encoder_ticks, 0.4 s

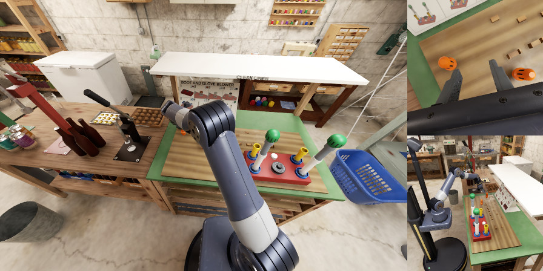R joints -39 53 58 -31 59 63, 605 322 134, 45 -20 -87, -20 -97 12, 49. Torso joints 518. Base. Camera 20 164 703, 68 8 -73, 11 -99 0
1599,2648,2710,1694,2719,2769,49,518,0,0,2048

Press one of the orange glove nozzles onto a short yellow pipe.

1608,2705,2654,1763,2593,2649,49,518,0,0,2048
